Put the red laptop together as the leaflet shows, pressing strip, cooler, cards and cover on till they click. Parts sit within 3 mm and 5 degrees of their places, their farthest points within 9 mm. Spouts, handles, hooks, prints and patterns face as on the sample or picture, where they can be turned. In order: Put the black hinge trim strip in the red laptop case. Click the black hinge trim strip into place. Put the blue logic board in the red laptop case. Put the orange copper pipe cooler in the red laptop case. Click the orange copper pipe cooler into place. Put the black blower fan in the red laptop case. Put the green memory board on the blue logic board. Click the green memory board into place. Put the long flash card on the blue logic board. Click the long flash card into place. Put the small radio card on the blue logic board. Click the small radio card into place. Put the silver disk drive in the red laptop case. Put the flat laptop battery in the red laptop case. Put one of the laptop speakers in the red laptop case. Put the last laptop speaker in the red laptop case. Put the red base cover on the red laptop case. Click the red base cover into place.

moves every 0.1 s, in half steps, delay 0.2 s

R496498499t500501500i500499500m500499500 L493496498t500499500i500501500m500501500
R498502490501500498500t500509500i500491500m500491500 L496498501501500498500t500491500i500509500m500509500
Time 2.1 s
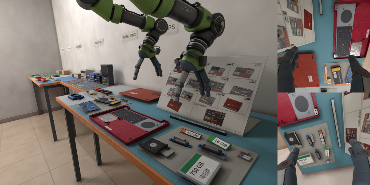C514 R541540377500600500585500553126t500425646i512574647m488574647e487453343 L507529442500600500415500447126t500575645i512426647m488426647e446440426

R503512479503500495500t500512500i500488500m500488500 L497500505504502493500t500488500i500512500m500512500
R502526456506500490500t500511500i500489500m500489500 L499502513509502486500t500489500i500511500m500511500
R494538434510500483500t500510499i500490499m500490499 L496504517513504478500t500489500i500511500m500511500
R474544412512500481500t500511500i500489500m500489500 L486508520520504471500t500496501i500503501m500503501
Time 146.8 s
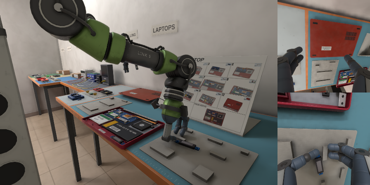C514 R527574367516597519564476573019t500481629i512517631m488517631e455480343 L482529536513598484565479426109t500564645i512437646m488438647e422458484

R513480476490500509500
R519480460480500517500
R528482448473500523500
R530484447471500526500
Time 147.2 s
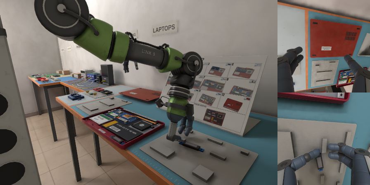C514 R530572364513598516564479574019t500481629i512517631m488517631e457480344 L482529536514598484565479426109t500564645i512437646m488438647e422458484

R521488460478500518500
R511492479
hold
hold
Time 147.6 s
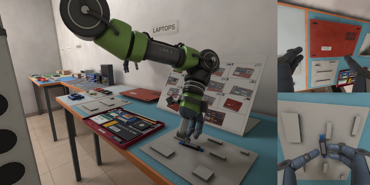C514 R534569356501600501566499575019t500481629i512517631m488517631e468480347 L482529536513598484565479426109t500564645i512437646m488438647e422458484

R498498499
hold
R500502500
R502508500500496502500
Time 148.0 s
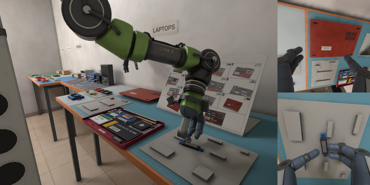C514 R534569355500600500566500575019t500481629i512517631m488517631e469480347 L482529536514598484565479426109t500564645i512437646m488438647e422458484

R502516500500494502500
R502520500
R500520500
R500518498
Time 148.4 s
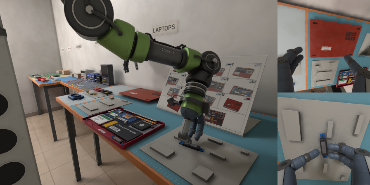C514 R535571355499600500564501577019t500481629i512517631m488517631e470480348 L482529536513598484565479426109t500564645i512437646m488438647e422458484

R498512499
hold
hold
R500500498
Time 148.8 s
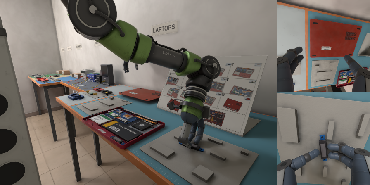C514 R535574356499600500564501577019t500481629i512517631m488517631e471480348 L482529536513598484565479426109t500564645i512437646m488438647e422458484

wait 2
Rt500505500i500495500m500495500
hold
Rt500505500i500495500m500495500
Rt500505500i500495500m500495500
Rt500501499i500499499m500499499
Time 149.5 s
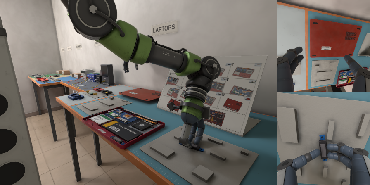C514 R535574355500600500564500577011t500485630i512514631m488514631e471480348 L482529536513598484565479426109t500564645i512437646m488438647e422458484

Rt500502498i500498498m500498498
Rt500503498i500498498
Rt500504498i500497499m500497499
hold
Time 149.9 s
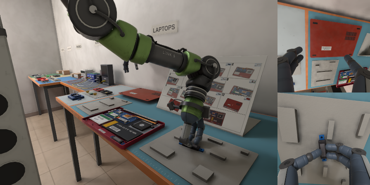C514 R535574356500600500564500577009t500487629i512512630m488512630e471480348 L482529536513598484565479426109t500564645i512437646m488438647e422458484

hold
R500490498
R498482499501500498500
R496472501
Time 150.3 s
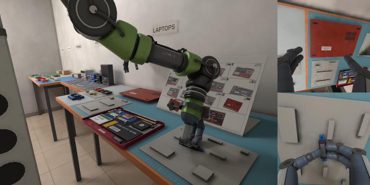C514 R535574356500600500564500577008t500487629i512513631m488513631e471480348 L482529536513598484565479426109t500564645i512437646m488438647e422458484

R487468505
R469468516502500500500
R446472525504502499500
R419482540504504499500
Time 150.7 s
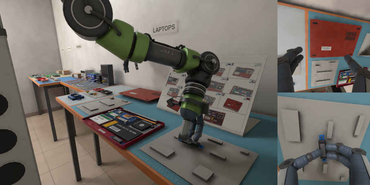C514 R534570356500600500564499577008t500487629i512513631m488513631e469480347 L482529536513598484565479426109t500564645i512437646m488438647e422458484

R399488551503504497500
R387494558503504497500
R381498560504504499500
R381500560504504499500
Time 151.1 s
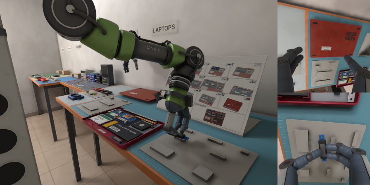C514 R520566364502600502565497576008t500487629i512513631m488513631e455480342 L482529536513598484565479426109t500564645i512437646m488438647e422458484

R383500559504504501500
R383500559502504501500
R383500561502506501500
R382500564500506502500
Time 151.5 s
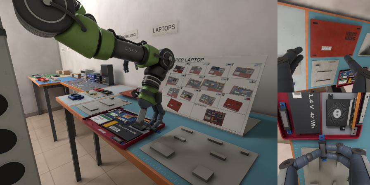C514 R503566373503600503567496575008t500487629i512512631m488513631e449479334 L482529536513598484565479426109t500564645i512437646m488438647e422458484

R382500564501506504500
R381500562
R381500562499504504500
R381500562499504504500
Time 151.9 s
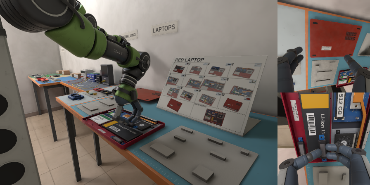C514 R481566385503600502569496572008t500487629i512513631m488513631e455478325 L482529536513598484565479426109t500564645i512437646m488438647e423458484

R382500564499506504500
R382502564
R384504563499506506500
R394510557
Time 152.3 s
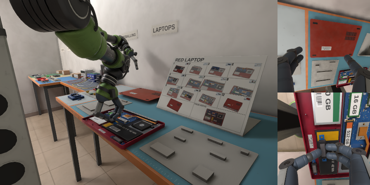C514 R463566394503600501571497571008t500487629i512513631m488513631e462478326 L482529536513598484565479426109t500564645i512437646m488438647e423458484

R409516549499504504500
R429518538
R449514527
R473508515500502502500
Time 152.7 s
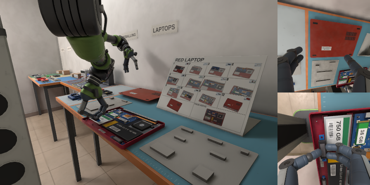C514 R445568404501600501572499569008t500487629i512513631m488513631e466480336 L482529536513598484565479426109t500564645i512437646m488438647e422458484

R487504505
hold
R500500498500500502500
hold
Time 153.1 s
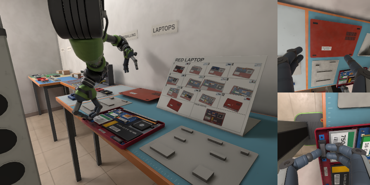C514 R439570408500600500573500568008t500487629i512513631m488513631e466480341 L482529536514598484565479426109t500564645i512437646m488438647e422458484

hold
hold
R500504498
R500510498
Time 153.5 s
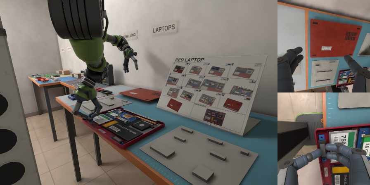C514 R439570408499600500573500568008t500487629i512513631m488513631e466480341 L482529536513598484565479426109t500564645i512437646m488438647e422458484

R501512498
hold
R500506498
R500506498
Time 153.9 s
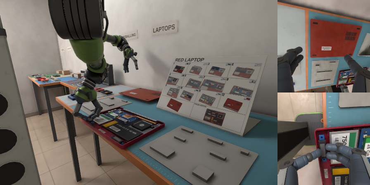C514 R439571408500600500573500568008t500487629i512513631m488513631e465480342 L482529536514598484565479426109t500564645i512437646m488438647e422458484

hold
R500502498
hold
hold
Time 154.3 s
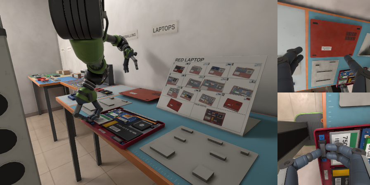C514 R439572408500600500573500568008t500487629i512513631m488513631e465480342 L482529536514598484565479426109t500564645i512437646m488438647e422458484

Rt500502499i500498499m500498499
Rt500500501i500499500m500499500
Rt500498500i500502500m500502500
Rt500498500
Ri500503500m500503500
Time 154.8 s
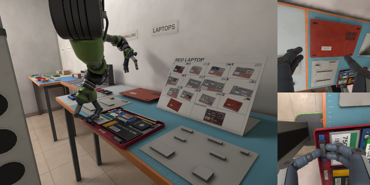C514 R439572408500600500573500568009t500486629i512512631m488512631e465480342 L482529536513598484565479426109t500564645i512437646m488438647e422458484

Rt500499500
R500498498t500499500i500501500m500501500
R500494498
R500490498
R500490498
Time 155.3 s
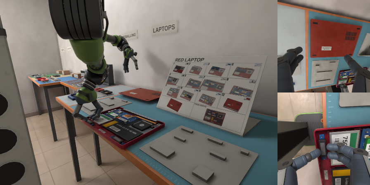C514 R439572408500600500573500568013t500484629i512515631m488515631e465480342 L482529536513598484565479426109t500564645i512437646m488438647e422458484

R500492498
hold
hold
hold
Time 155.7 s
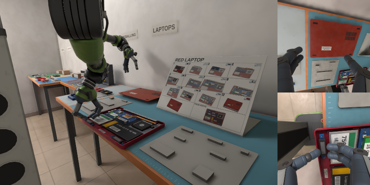C514 R439571408499600500573500568014t500484629i512515631m488515631e466480342 L482529536514598484565479426109t500564645i512437646m488438647e422458484

R499490496502500500500t500496500i500504500m500504500
R499480496t500487500i500512500m500512500
R502470500504498499500t500480505i500520505m500520505
R507464504506496499500t500475516i500525516m500525516
R519460518510488498500t500474515i500528515m500528515
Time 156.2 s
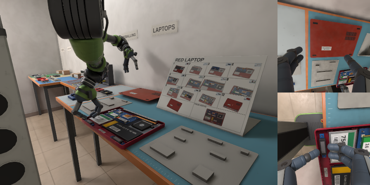C514 R439569408500600501573500568022t500480629i512519631m488519631e466480341 L482529536513598484565479426109t500564645i512437646m488438647e422458484

R533456535514480497500t500476510i500526509m500526509
R550454554517470496500t500474503i500526502m500526502
R562452567519464493500t500478501i500521500m500521500
R567452574520460491500t500485499i500514499m500514499
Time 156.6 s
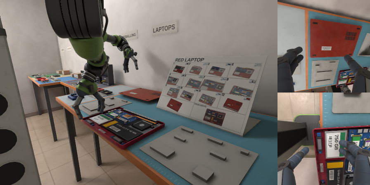C514 R442563411500600506569495572086t500449645i512551647m488551647e466480339 L482529536514598484565479426109t500564645i512437646m488438647e422458484

R570454576522460489500
R572454577521460487500
R572456577519460485500t500499500
R572456577519460485500
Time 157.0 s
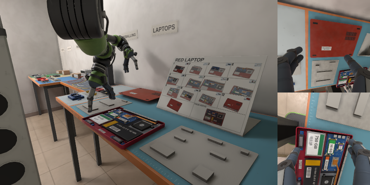C514 R454554425502598520548482586126t500426645i512573646m488573646e465481345 L482529536514598484565479426109t500564645i512437646m488438647e422458484

R575456579517458484500
R575458581514458482500
R578460582512458481500
R578462584508458482500
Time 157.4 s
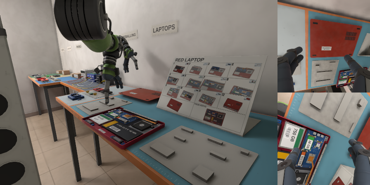C514 R465547438503595530528470591126t500426645i512573646m488573646e465480351 L482529536514598484565479426109t500564645i512437646m488438647e422458484

R580462584505456480500
R580464585504456481500
R580466584501456479500
R580470585499458480500
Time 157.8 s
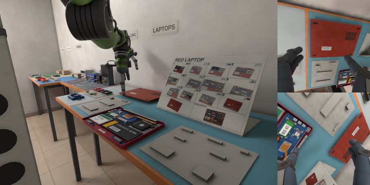C514 R481540454505593536497464593126t500426645i512573646m488573646e467478366 L482529536514598484565479426109t500564645i512437646m488438647e422458484

R580470584497458480500
R580472584495458481500
R580472584495456481500
R580472584497456480500
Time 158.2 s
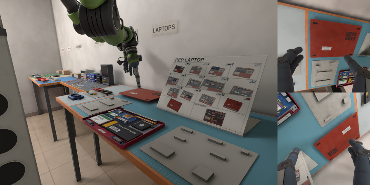C514 R493536468506593537472466590126t500426645i512573646m488573646e470475377 L482529536514598484565479426109t500564645i512437646m488438647e422458484

R579474582497458480500
R571476573498462482500
R563478563498466484500
R548482546501474487500
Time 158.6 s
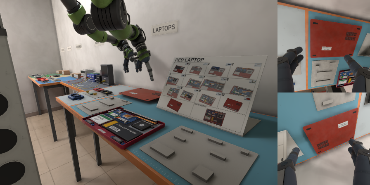C514 R508531484507593536444474579126t500426645i512573646m488573646e476466395 L482529536513598484565479426109t500564645i512437646m488438647e422458484

R535486533502482491500
R518492516501490494500
hold
R502498500
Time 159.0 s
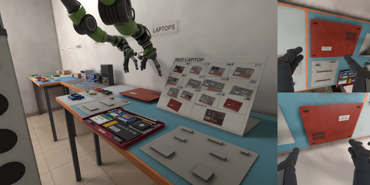C514 R516529492507593537432478570126t500426645i512573646m488573646e478462400 L482529536513598484565479427109t500564645i512437646m488438647e422458484

hold
hold
hold
hold
hold
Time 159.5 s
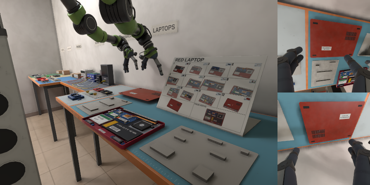C514 R517528494508593536430479568126t500426645i512573646m488573646e479461402 L482529536514598484565479426109t500564645i512437646m488438647e422458484

R499496494
hold
hold
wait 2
R501502498 L499500496
